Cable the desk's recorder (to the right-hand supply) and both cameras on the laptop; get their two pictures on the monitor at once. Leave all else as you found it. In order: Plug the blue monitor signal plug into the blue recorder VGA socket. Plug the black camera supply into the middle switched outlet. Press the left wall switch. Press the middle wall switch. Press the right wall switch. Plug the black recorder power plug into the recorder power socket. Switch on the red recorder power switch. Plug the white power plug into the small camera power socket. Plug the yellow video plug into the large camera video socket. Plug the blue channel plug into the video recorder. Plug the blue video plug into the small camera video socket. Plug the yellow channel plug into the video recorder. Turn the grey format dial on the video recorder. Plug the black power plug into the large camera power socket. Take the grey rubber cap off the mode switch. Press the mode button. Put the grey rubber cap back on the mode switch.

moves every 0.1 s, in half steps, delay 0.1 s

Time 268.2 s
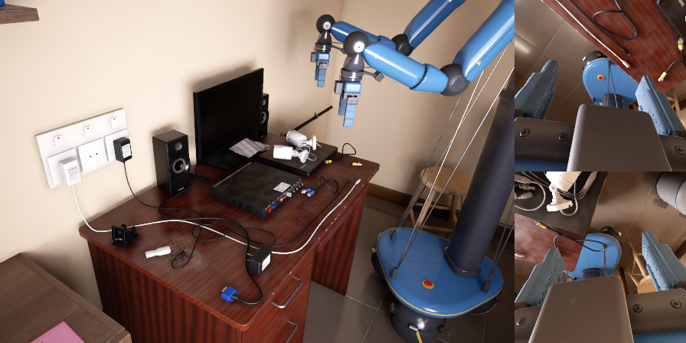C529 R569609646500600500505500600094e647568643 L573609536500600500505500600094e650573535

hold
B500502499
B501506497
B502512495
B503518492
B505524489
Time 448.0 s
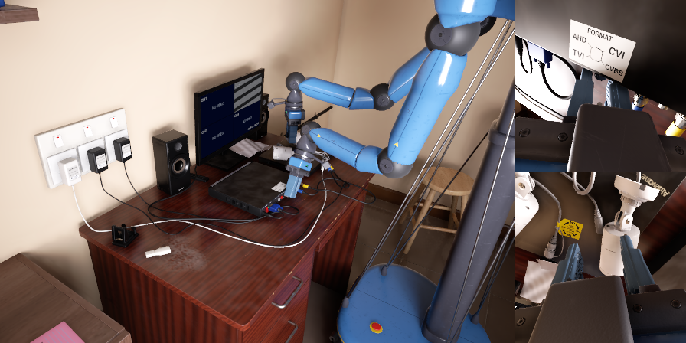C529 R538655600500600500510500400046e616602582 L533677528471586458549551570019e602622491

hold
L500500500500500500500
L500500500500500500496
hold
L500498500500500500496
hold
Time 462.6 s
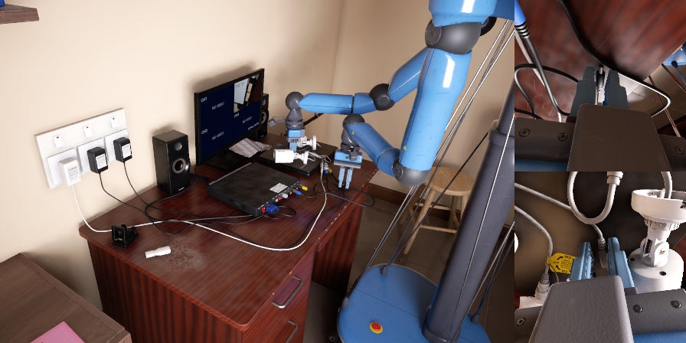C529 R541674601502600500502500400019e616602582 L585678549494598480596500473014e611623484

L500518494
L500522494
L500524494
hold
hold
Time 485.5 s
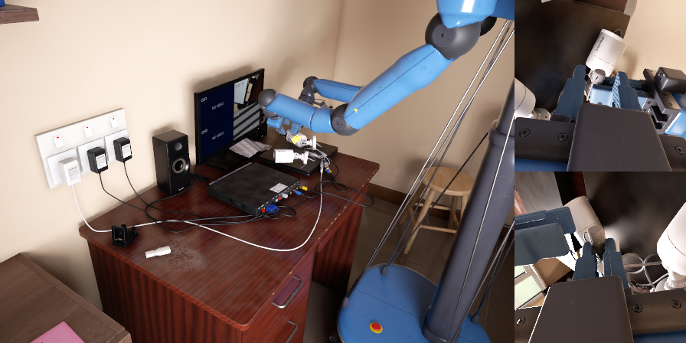C529 R542653611466571438534571562012e626604601 L533647612534571562534429562034e570602520

hold
L510508507500500500492
L516516515
L515518517
L510514512
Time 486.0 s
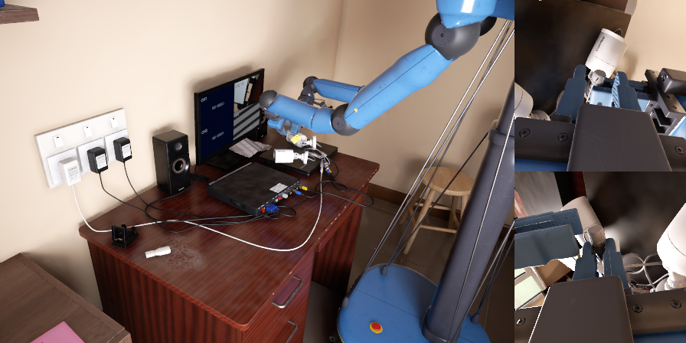C529 R542653611466571438534570562012e626604601 L534649613534571562534429562026e571602521

L509514511
L506512511
L504506507
hold
hold
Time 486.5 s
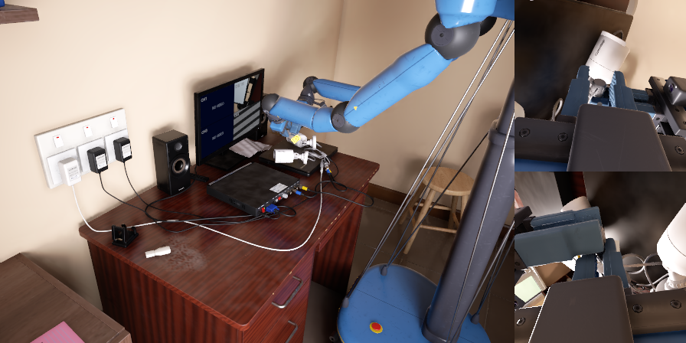C529 R542653611466571438534570562012e626604601 L536653617534571562534429562026e571601523

L499500499500500500473
hold
L500498500
hold
hold
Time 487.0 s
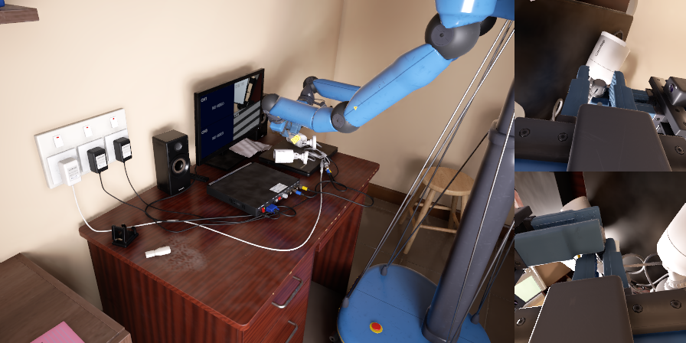C529 R542653611466571438534570562012e626604601 L536653617534571562534429562022e571601523

hold
hold
hold
L494498503
L489498506
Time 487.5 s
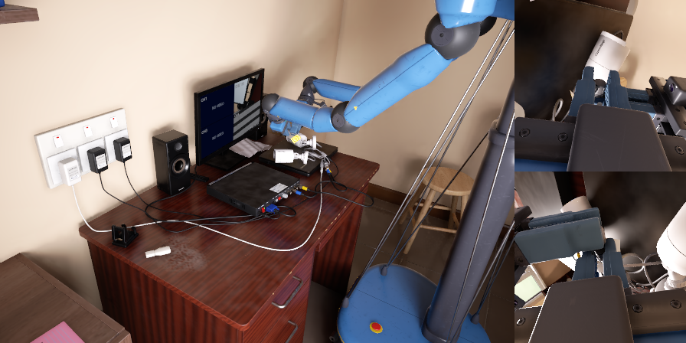C529 R542653611467571438534570562012e626603601 L536653617534571562534429562016e571601523

L486498509
L487500507
L486500506
L487500505
hold
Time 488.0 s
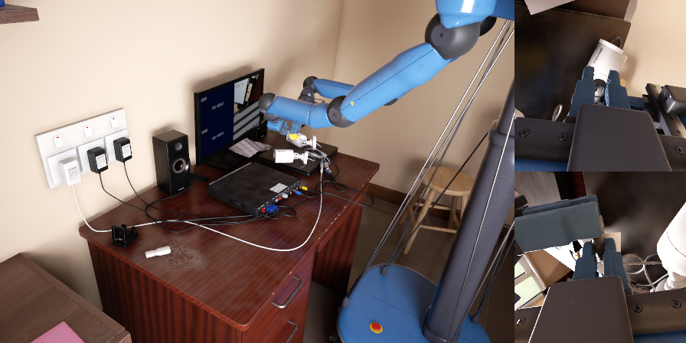C529 R542653611466571438534570562012e626604601 L533653618534571562534429562016e568597525

hold
hold
R503494503
R506490506
R506490508
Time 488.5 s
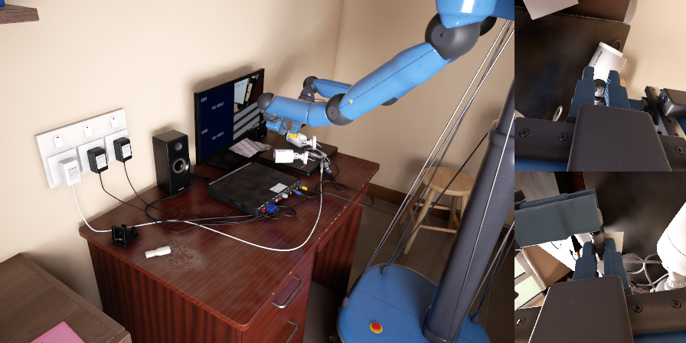C529 R542652611466571438534570562012e626604601 L532653619534571562534429562016e567596526

R506490508
R504492504 L506498497
L511498494
L514500491
L514500491
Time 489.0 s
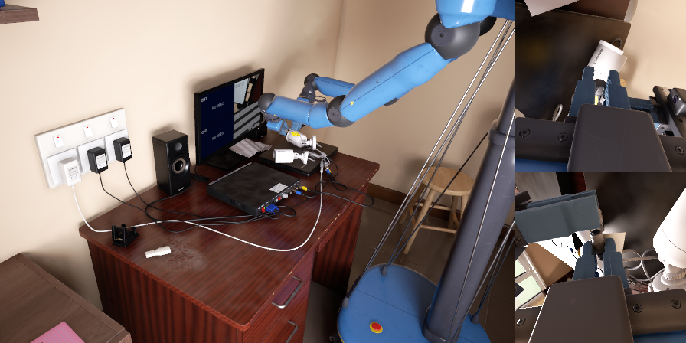C529 R543650613466571438534571562012e627604602 L533653618534571562534429562016e568598525

L510500495
L507500498
hold
hold
hold
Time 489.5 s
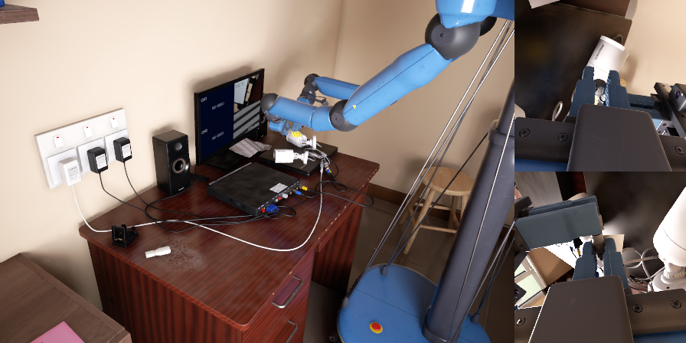C529 R543651612467571438534571562012e627604602 L535653617533571563534429562016e570600523

hold
hold
hold
hold
hold
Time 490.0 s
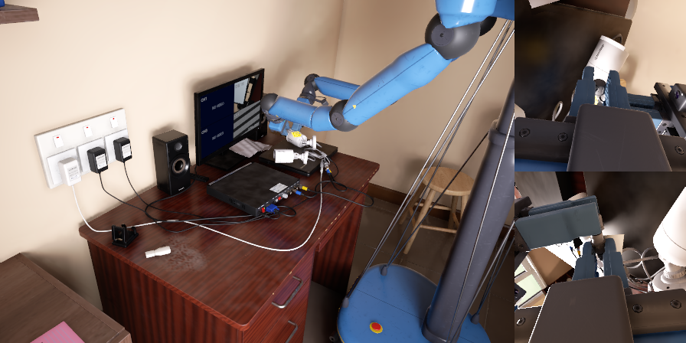C529 R543651612467571438534571562012e627604602 L535653617533571563534429562016e570600523

hold
hold
hold
hold
hold
hold
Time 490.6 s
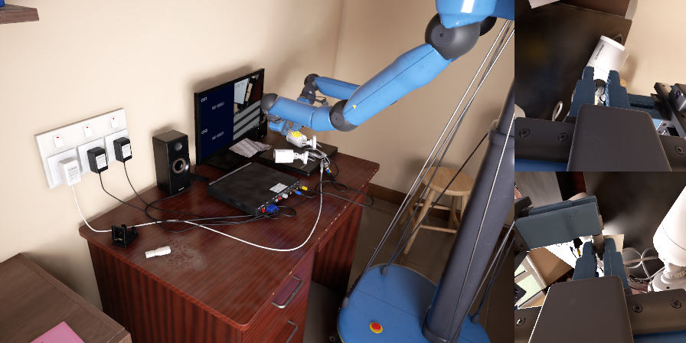C529 R543651612467571438534571562012e627604602 L535653617533571563534429562016e570600523

hold
hold
hold
hold
hold
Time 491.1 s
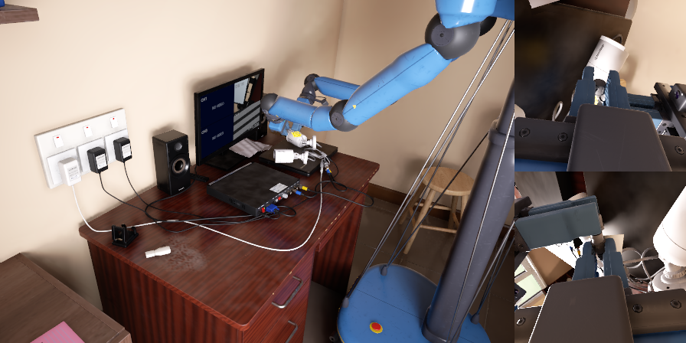C529 R543651612467571438534571562012e627604602 L535653617533571563534429562016e570600523

hold
hold
hold
hold
hold
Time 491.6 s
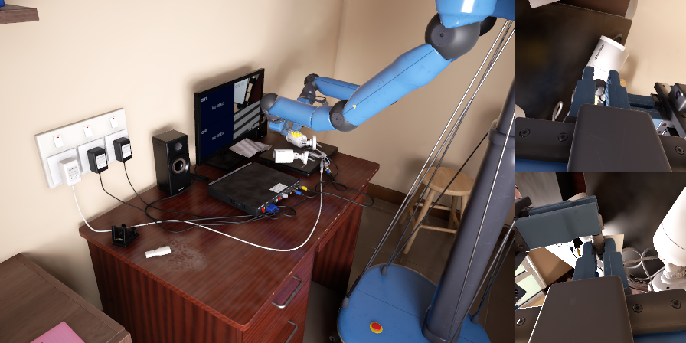C529 R543651612467571438534571562012e627604602 L535653617533571563534429562016e570600523

hold
hold
hold
hold
hold
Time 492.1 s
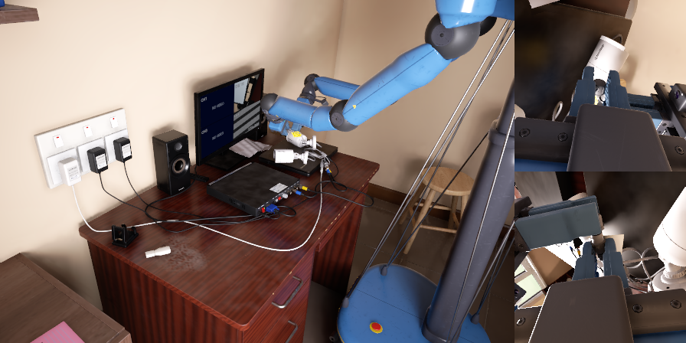C529 R543651612467571438534571562012e627604602 L535653617533571563534429562016e570600523

hold
hold
hold
hold
hold
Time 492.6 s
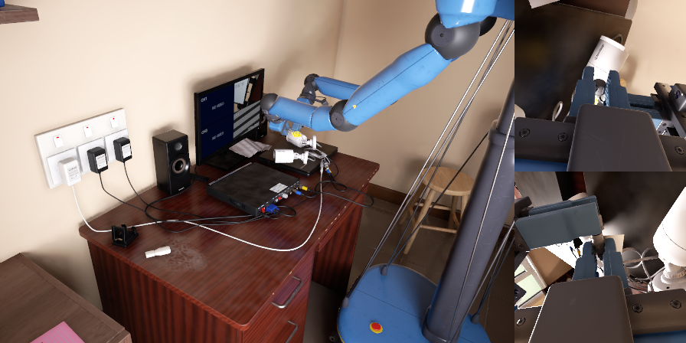C529 R543651612467571438534571562012e627604602 L535653617533571563534429562016e570600523

hold
hold
hold
hold
hold
hold
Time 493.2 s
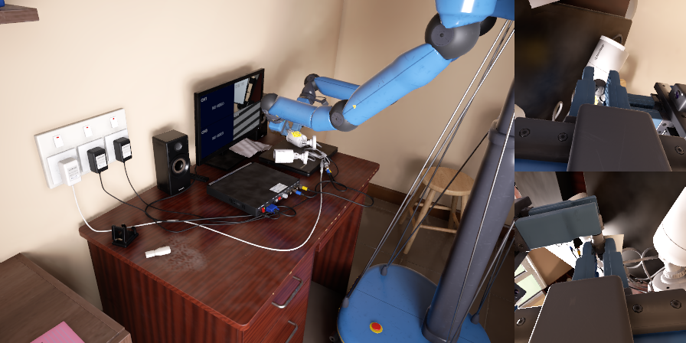C529 R543651612467571438534571562012e627604602 L535653617533571563534429562016e570600523

hold
hold
hold
hold
hold
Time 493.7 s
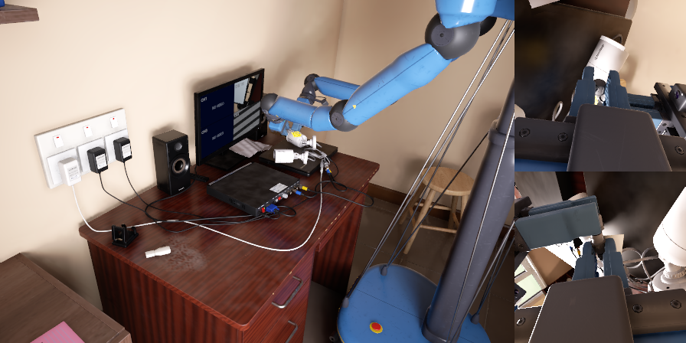C529 R543651612467571438534571562012e627604602 L535653617533571563534429562016e570600523

hold
hold
hold
hold
hold
